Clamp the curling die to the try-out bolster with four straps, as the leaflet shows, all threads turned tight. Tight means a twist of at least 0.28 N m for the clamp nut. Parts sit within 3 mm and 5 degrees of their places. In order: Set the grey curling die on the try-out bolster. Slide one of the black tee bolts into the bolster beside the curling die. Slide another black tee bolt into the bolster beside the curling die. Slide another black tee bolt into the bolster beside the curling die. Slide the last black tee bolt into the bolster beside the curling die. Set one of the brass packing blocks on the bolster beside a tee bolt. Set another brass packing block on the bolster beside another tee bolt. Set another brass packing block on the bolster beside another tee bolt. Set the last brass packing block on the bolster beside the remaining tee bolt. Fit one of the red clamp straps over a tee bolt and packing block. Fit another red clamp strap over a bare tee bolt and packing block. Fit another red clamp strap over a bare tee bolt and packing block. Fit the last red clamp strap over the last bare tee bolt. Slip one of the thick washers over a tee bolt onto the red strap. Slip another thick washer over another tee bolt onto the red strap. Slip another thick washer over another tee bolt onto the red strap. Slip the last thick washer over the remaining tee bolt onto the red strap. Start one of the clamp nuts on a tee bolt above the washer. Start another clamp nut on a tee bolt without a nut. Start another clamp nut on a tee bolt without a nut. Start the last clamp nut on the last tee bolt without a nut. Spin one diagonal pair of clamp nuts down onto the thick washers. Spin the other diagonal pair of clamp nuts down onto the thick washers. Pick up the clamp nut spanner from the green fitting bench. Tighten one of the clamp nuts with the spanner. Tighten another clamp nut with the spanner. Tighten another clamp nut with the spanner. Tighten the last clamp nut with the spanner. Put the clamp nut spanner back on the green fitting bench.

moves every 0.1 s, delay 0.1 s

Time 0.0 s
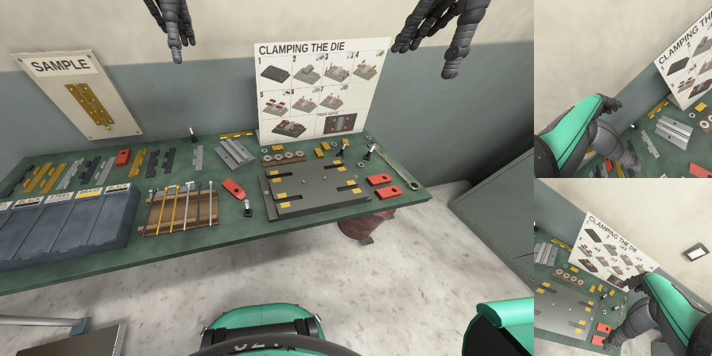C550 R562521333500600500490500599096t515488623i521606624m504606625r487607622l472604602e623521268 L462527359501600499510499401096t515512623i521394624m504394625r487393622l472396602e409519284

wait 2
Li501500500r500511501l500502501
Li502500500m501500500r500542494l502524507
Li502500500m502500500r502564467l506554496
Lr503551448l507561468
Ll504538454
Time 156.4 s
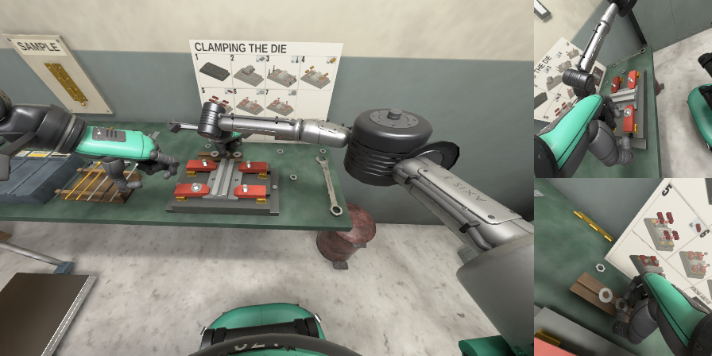C550 R469603366499600501501499600009t518528607i518563607m506543569r490540561l479540555e548544306 L446574310500600500412500452023t516480606i517427608m506456575r490460566l479461560e376531232

hold
R500500500i500495499m500500497r500501498l500501498
R500496500
R501491500
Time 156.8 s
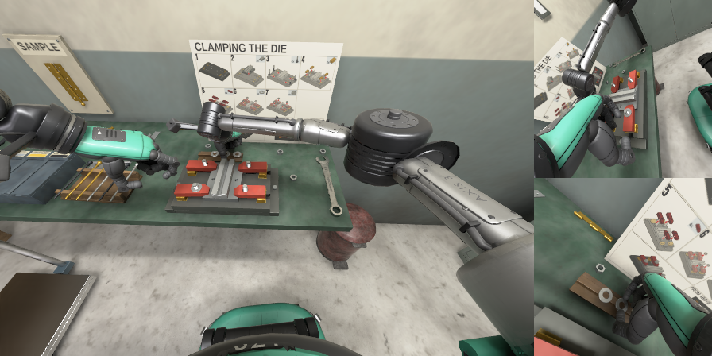C550 R469603366500600501501499600009t517528607i518563608m506543566r490540558l479541553e548544306 L446574310500600500412500452023t516480606i517427608m506456575r490460566l479461560e376531232

R502482497500499500500m500501499r499501499
R505471492500497500500
R508463484500494500500
R512459477500492500500e529480503
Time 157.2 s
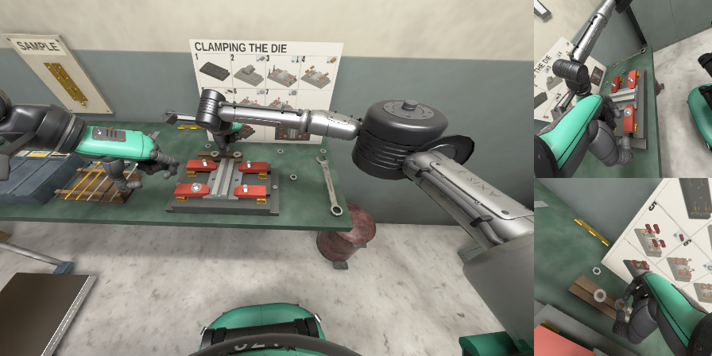C550 R470594363500600501498499600010t517528607i518563608m506544564r490541558l478541552e551541307 L446574310500600500412500452023t516480606i517427608m506456575r490460566l479461560e376531232

R516464469500490500500e536482501
R521472462499487500500e541487499
R524484455499485500500e544494496
R527493450499483500500e547498492
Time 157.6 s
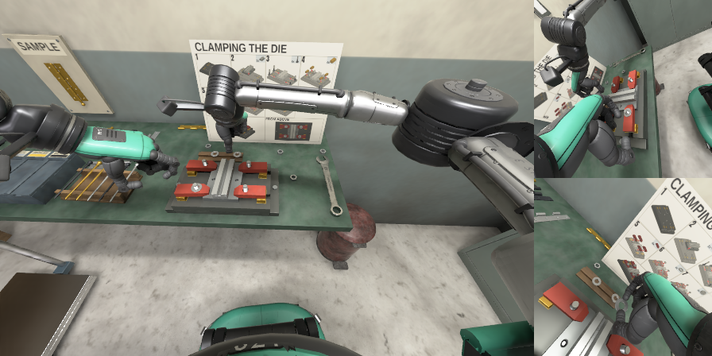C550 R478580349499600501482499598010t517528607i518563608m506544564r490541558l478541552e565535308 L446574310500600500412500452023t516480606i517427608m506456575r490460566l479461560e376531232

R527500449499483500500e547500488 L500499500
R526504450499483500500
R522508457499485499500
R517512467499489499500
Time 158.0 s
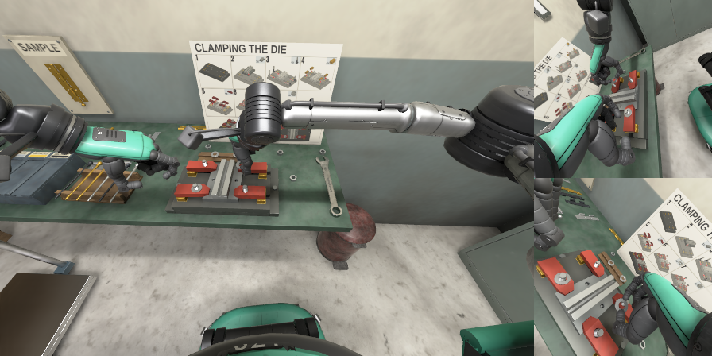C550 R489581329499600501459498591010t517528607i518563608m506544564r490541558l478541552e584535304 L446574311500600500412500452023t516480606i517427608m506456575r490460566l479461560e376531232

R511513478499493500500
R506510489499496500500
R502506496
hold
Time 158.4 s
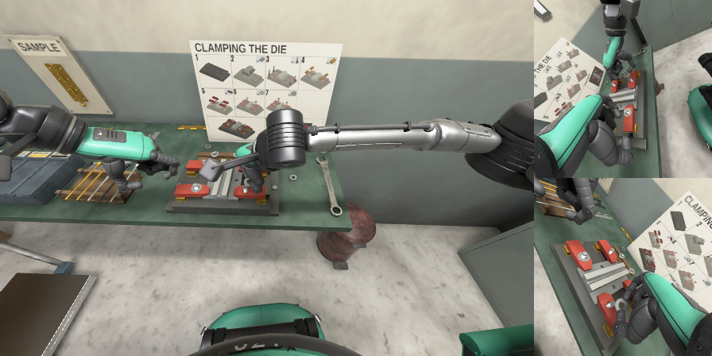C550 R493586321499600501451499587010t517528607i518563608m506544564r490541558l478541552e592537300 L446574311500600500412500452023t516480606i517427608m506456575r490460566l479461560e376531232

R500501499
hold
hold
R499499500499500501500
R497499499498500502500
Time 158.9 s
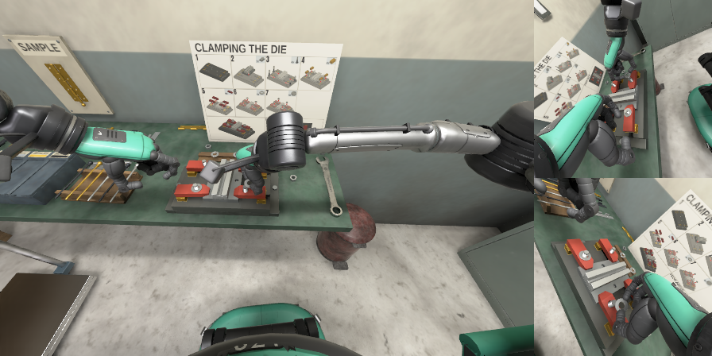C550 R493586321499600500451499587010t517528607i518563608m506544564r490541558l478541552e592538300 L446574311500600500412500452023t516480606i517427608m506456575r490460566l479461560e376531232

R495499498497500503500
R494500498496500504500
R496502498497500503500
R498504499498500502500
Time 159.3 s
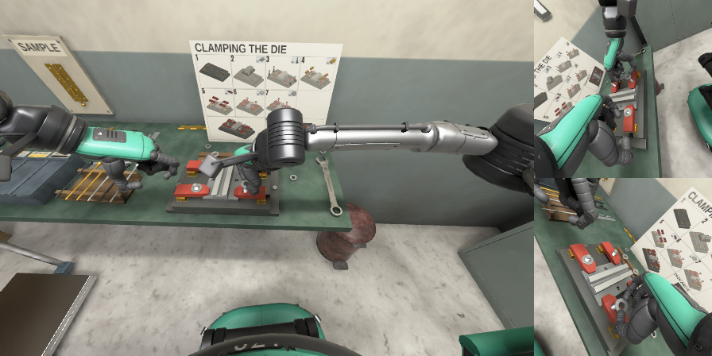C550 R491586320495600496451501587010t517528607i518563608m506544564r490541558l478541552e592539300 L446574311500600500412500452023t516480606i517427608m506456575r490460566l479461560e376531232

R500505499
R500507500
R500508500
R500508500
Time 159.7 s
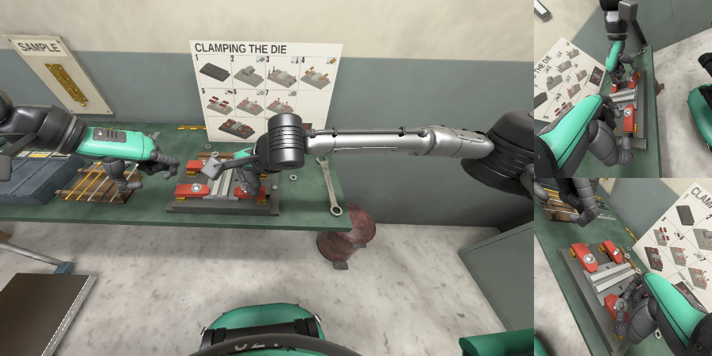C550 R490589320494600494451502587010t518528607i518563608m506544564r490541558l478541552e592540300 L446574311500600500412500452023t516480606i517427608m506456575r490460566l479461560e376531232

R500505500e499498501
R500503500e500498501
hold
hold
